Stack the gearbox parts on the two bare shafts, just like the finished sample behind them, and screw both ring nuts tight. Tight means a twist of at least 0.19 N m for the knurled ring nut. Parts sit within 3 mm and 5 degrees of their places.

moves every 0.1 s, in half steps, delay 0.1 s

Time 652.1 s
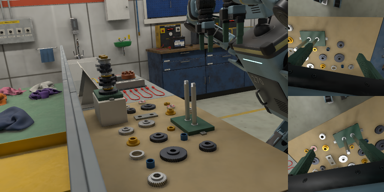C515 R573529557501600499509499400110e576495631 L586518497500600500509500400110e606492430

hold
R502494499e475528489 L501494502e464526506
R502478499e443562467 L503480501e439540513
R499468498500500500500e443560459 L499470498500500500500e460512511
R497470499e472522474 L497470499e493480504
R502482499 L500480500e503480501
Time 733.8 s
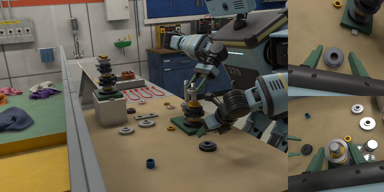C515 R550571528436571469456500590057e539518605 L555599478472571565592500540064e644540436

R501522502e502508495
R500508500
R500502500
L500498500
hold
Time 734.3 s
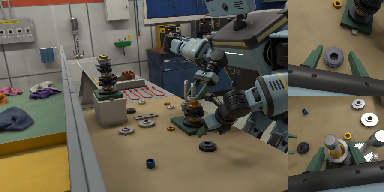C515 R550577528436571469456500590057e539522604 L555599478472571565592500540064e644540436

L500502500
R501502502 L501508502
R501506502 L500516504
R500510500 L500528504
R500512500 L500536504
R500514500 L500534504
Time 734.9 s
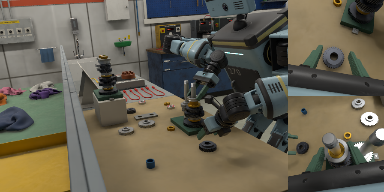C515 R550578528436571469456500590057e539522604 L555602478472571565592500540064e644541436

R500516500 L501528502
R500514500 L500518500
R500510500 L500510500
R502506499 L500504500
hold
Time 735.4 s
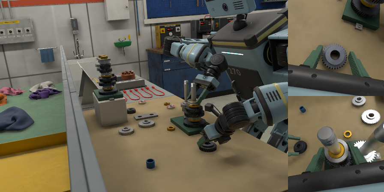C515 R550582528436571469456500590057e539525603 L555609479472571565592500540064e642544437

hold
R500500500500500500515 L500500500500500500471
hold
hold
hold
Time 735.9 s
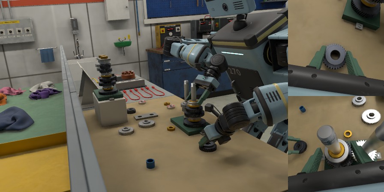C515 R550582528436570469456500590072e539525603 L555609479472571565592500540047e642544437

R501498502 L500498500
R511492508 L500484500
R524484514 L499466503
R543474531500502500500e503480498 L498436517500498500500
R552468553e504472503 L500412532
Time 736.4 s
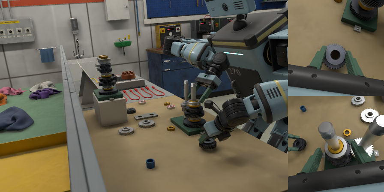C515 R554580530436571469456500590072e539524603 L555604479472571565591500540047e643543437

R532476578500506500500e496462523 L498402542501498502500
R501492598500512500500e488460548 L498404549e506488499
R477504602502514499500e480476566 L495402553500498500500e497474499
R460514597502514499500e476496580 L497406557500496500500e491464500
R438520582500516500500e477506586 L495404557
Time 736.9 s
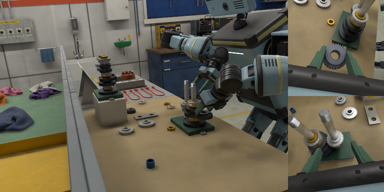C515 R556577553434571474464500593072e537516612 L554578492470571564590500543047e645536436

R420524567500516500500e479510594 L498408558502498499500
R415524561502514499500e484512598 L497410561
R417522564502514499500e489512600 L497416568501498502500
R421520569500514500500e496510600 L496432580501498502500
R426518573500512500500e505508600 L497450589500496500500
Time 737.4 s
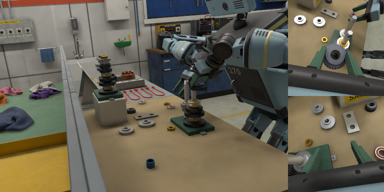C515 R535583572431571484477500597072e532518638 L553555510468571563589500545047e638526437

R432518579500512500500e513516605 L497468589
R436520583498512501500 L498488579
R441524583500514500500 L499506551503500501500
R439522580500514500500 L498512522
R427522559501514502500e521514555
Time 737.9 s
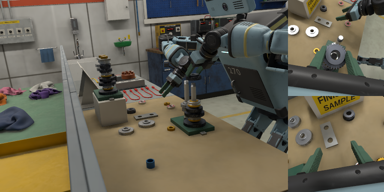C515 R516589594430571492489500599072e536523666 L552551529467571562589500546047e626520441

R411522538501514502500e511508528 L502502499
R401522523500514500500e502508508
R397522516500514500500e495508491
R399520512500512500500e491510484
R403520510500510500500e489508476
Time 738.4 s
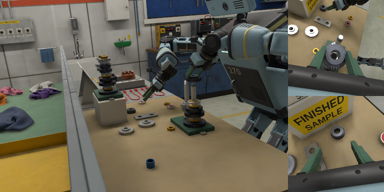C515 R491595603429571502502500600072e538526673 L552552529467571563589500546047e626520441

R412522510500510500500e488514475
R424520508498510501500e488512470
R453524506
R479518500499504503500
R497514499
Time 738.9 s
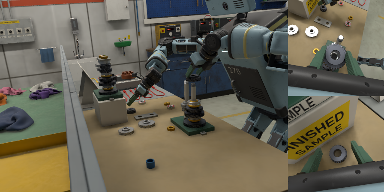C515 R471601606430571507510500599072e535529667 L552552529467571563589500546047e626520441

R499502498500500500500
R499498498
hold
hold
hold
R502500499
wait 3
R500498500500500500497 L497508504
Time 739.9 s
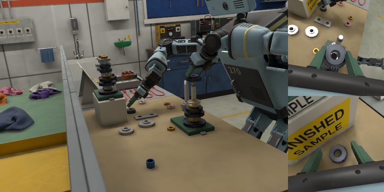C515 R471602606430571508511500599072e535531666 L552552529467571563589500546047e626520441

L497516506
R500500500 L498516505
L499512503
L501516502
L502518499
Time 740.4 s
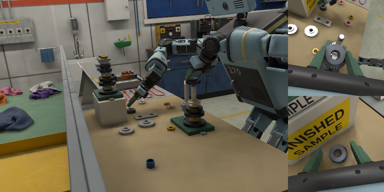C515 R471602606430571508511500599069e535531666 L552555530467571563589500546047e625521442

R502508499 L502524499
R501516497 L500536500
R501528497 L500562500
R502536499 L500578500
R500534500 L499560498
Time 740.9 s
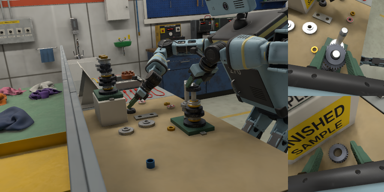C515 R472606605430571508511500599069e535533665 L552566530467571563589500546047e624526441

R500528500 L500532500
R500518500 L500514500
R500512500 L500508500
hold
hold
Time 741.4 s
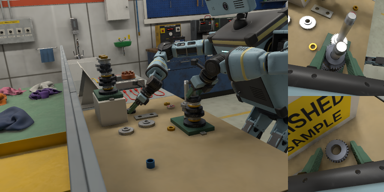C515 R472612605430571508511500599069e534537664 L552575530467570563589500546047e624530441

hold
R500500500500500500471 L500504500499498498515
hold
hold
R500500500
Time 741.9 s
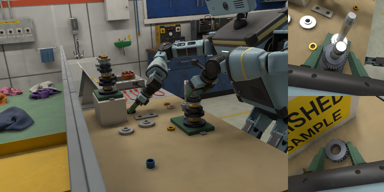C515 R472612605430571508511500599052e534537664 L552575530467571562588500547062e624530441

hold
hold
R500492500 L503498494
R500478500e500480504 L506492483
R504452491500496500500e501468506 L505488463500496500500e531492490
R516428475500492500500e503458505 L496488438500490500500
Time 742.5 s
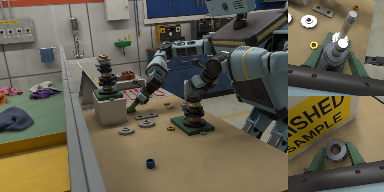C515 R472610605430571507510500599052e534535665 L553575527467571562588500547062e626530440

R526414456500490500500 L477496421500482500500
R533420440501486502500 L457514414500476500500
R539430430501484502500 L445524416500472500500
R543430426500484500500e495462471 L438524418500470500500
R547432424500484500500e496458463 L438526420500468500500
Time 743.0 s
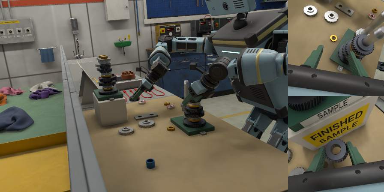C515 R480589591429571499498500600052e534525663 L543577506455571554577500564062e634531438

R547436424500484500500e497464461 L439528422500470500500
R548438421500484500500e497466458 L437528423498470501500
R553444423500482500500e499466457 L435532424498470501500
R557444425500482500500e502464458 L434530427498470501500
R562446427498482501500e504466457 L436530426500468500500
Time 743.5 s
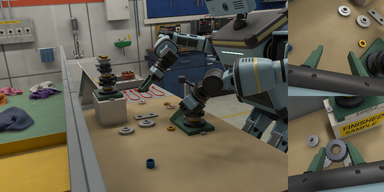C515 R494572569431571487482500598052e534515652 L525584485441571539555500583062e631534439

R568454428500482500500e505468451 L435532424500468500500
R573454430500482500500e506472449 L435530424498470501500
R577460432500482500500e508474448 L436532426498470501500
R581468437500482500500e509476447 L436534426500468500500
R586472441500484500500e511476446 L440532433500470500500
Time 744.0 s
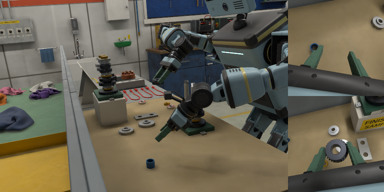C515 R514560550434571476465500594052e535506639 L508593464433571521529500596062e620536442

R591476445500484500500e515476444 L446530440498474501500
R594482446500482500500e516478443 L461528455498480501500
R594484448500482500500e518482442 L480524477500488500500
R590486452498484501500e520486441 L492514493499494503500
R581490457500486500500e520488445
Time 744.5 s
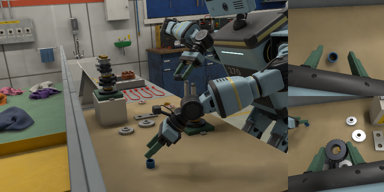C515 R539554535439571465451500587052e539500623 L497601452430571508512500599062e610540448

R561494466500488500500e516490459 L498500501
R535504481
R514508492500496500500
R503504498
hold
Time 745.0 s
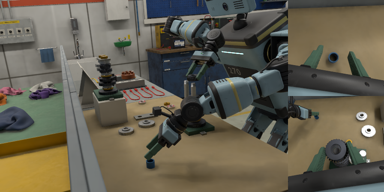C515 R551555528441571461444500583052e543499613 L497601451429570508511500599062e610541448

hold
R498508497 L500500500500500500484
R497516495
R498516497
R499514498
R500516500
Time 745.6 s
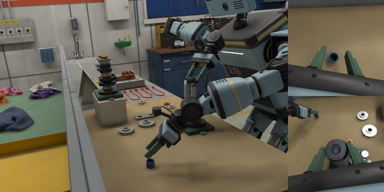C515 R550557528441571461444500583052e542501612 L497601451429570508511500599046e610541448

R501518502
R501524502 L502508499
R500532500 L502518499
R500540500 L502530499
R500542500e497518490 L502536499
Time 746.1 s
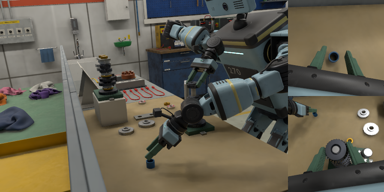C515 R550564528441571461444500583052e541504611 L497603451429570508511500599046e610542448

R503532501e500510491 L502534499
R503522501 L500526500
R501514502 L500518500
R501510502 L502514499
hold
